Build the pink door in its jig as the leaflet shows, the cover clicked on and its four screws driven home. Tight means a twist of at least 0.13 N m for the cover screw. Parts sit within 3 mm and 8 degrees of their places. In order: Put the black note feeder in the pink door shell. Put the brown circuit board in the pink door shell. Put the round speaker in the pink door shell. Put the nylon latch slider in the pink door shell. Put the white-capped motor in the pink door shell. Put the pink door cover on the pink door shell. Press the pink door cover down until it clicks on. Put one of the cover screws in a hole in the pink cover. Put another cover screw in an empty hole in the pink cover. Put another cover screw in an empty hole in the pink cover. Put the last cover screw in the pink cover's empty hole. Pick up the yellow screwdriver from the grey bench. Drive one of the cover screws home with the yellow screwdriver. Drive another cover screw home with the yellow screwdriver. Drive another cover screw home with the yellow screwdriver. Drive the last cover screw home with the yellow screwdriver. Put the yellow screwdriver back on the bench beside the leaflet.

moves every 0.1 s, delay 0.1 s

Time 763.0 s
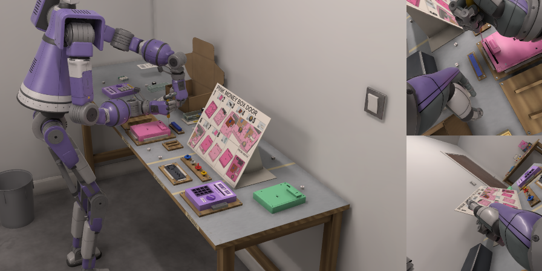C526 R475740833594494535534488407000t567594580i523544559m505542550r488541547e380732783 L463759870468582547454443568018t515476624i515430625m507457574r490460566e405688894

R500495496502507500500
R497493502502489499500 L500499500
R493495508501472499500
R487497512501456499500
R482498514500446499500e533465414
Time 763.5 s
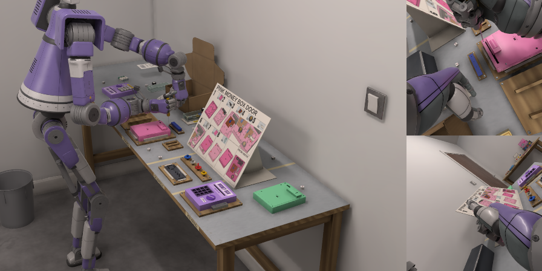C526 R472738836579493561560489421000t567594580i523544559m505542550r488541547e381728768 L463759870468582547454443568018t515476624i515430625m507457574r490460566e405688894

R478499511500441499500e552451417
R477500507500441500500e564443436
R477502501499444501500e567442460
R479501496499446500500
R481501491499446500500
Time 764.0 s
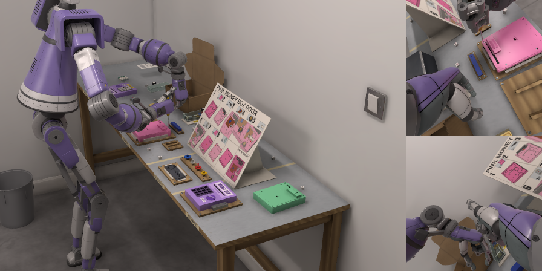C526 R456737841489492599599488510000t567594580i523544559m505542550r488541547e412702741 L463759870468582547454443568018t515476624i515430625m507457574r490460566e405688894

R482501488499446500500
R484501485498446500500
R486502483498448500500
R490501484498455500500
R494500487499465500500
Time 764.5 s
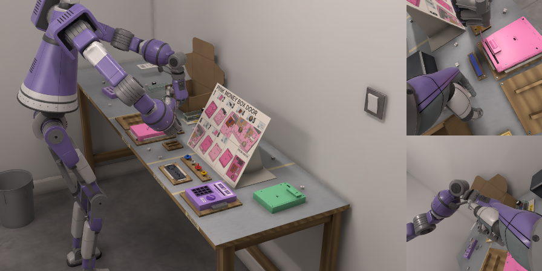C526 R446738832416494554555489583000t567594580i523544559m505542550r488541547e432696754 L463759870468582547454443568018t515476624i515430625m507457574r490460566e405688894

R497500491499475500500
R498502494500483500500
R500503497500490499500
R500502499
hold
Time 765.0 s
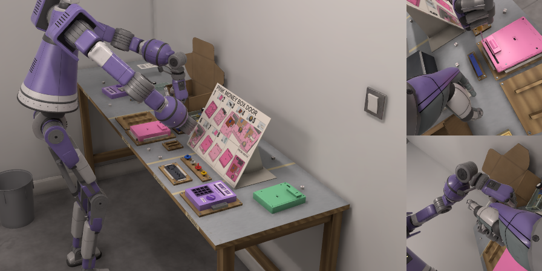C526 R444739828405494530531490595000t567594580i523544559m505542550r488541547e437698765 L463759870468582547454443568018t515476624i515430625m507457574r490460566e405688894

hold
hold
R500502500
R500503500
R498505499
R497505499
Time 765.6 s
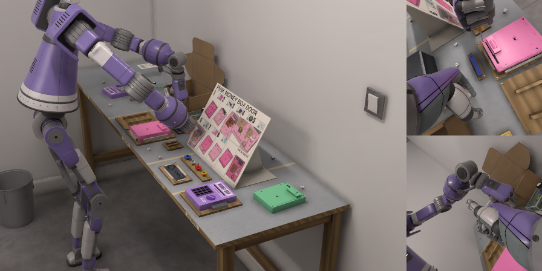C526 R444740828405495530530489595000t567594580i523544559m505542550r488541547e437698766 L463759870468582547454443568018t515476624i515430625m507457574r490460566e405688894

R499504502500506501500
R500503505500514501500
R501503507500521501500
R503503509500527502500
R505503511500531502500
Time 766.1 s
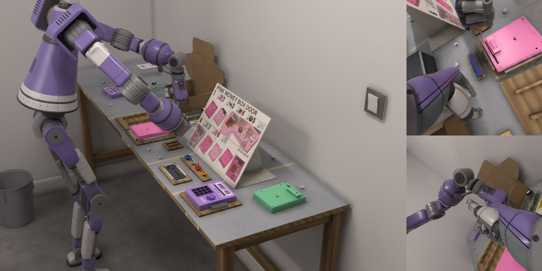C526 R445741832417496555555488583000t567594580i523544559m505542550r488541547e432697755 L463759870468582547454443568018t515476624i515430625m507457574r490460566e405688894

R506503512501535502500
R509503512501538502500
R511503510501539503500e471508479
R513504508501539503500
R514504508500539502500
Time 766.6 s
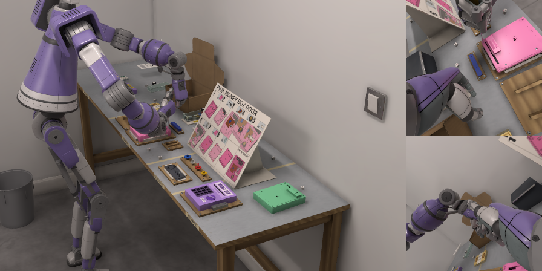C526 R453740840468494594594487531000t567594580i523544559m505542550r488541547e418699742 L463759870468582547454443568018t515476624i515430625m507457574r490460566e405688894

R515504506500539502500
R515504503501539502500
R515504500502539502500
R516504498502540501500e446542534
R516504496502541501500e450540546
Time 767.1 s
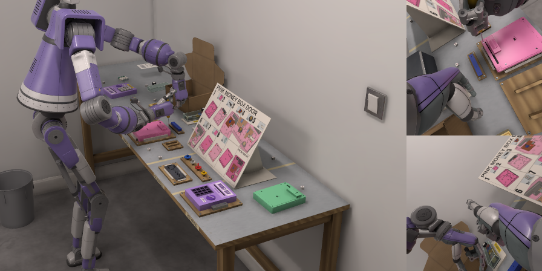C526 R464740841535494593593487464000t567594580i523544559m505542550r488541547e392717748 L463759870468582547454443568018t515476624i515430625m507457574r490460566e405688894

R516504495502542501500e456536557
R515504492502542501500
R514504490502542501500
R512504488502540500500e498515561
R510504488502536500500e516509549
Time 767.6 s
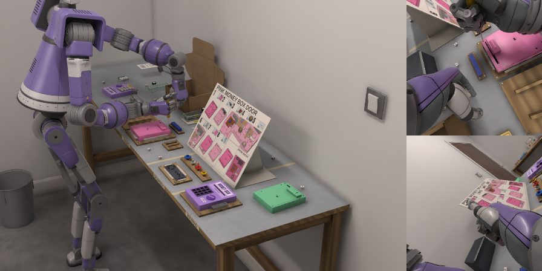C526 R473740835589494546545487412000t567594580i523544559m505542550r488541547e378731779 L463759870468582547454443568018t515476624i515430625m507457574r490460566e405688894

R506504492502523500500e516504529
hold
R500503499
hold
R500502500
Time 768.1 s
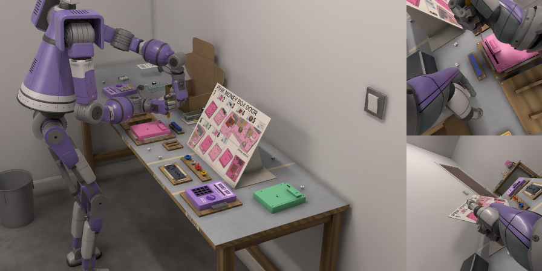C526 R475741832596495528527488404000t567594580i523544559m505542550r488541547e382732786 L463759870468582547454443568018t515476624i515430625m507457574r490460566e405688894

R499498499
R498494499502498498500e504499491
R496492503501486498500e506495471
R494494509501471499500e507489449
R487498512500456500500e515478428
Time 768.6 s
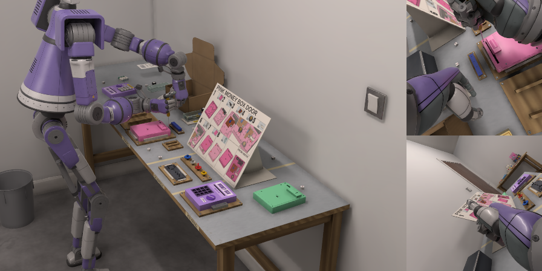C526 R474738834588494546546489412000t567594580i523544559m505542550r488541547e383730774 L463759870468582547454443568018t515476624i515430625m507457574r490460566e405688894

R481499514500446499500e531464418
R478500511500442500500
R477500508500441500500
R477501502499443500500
R479502496499446500500
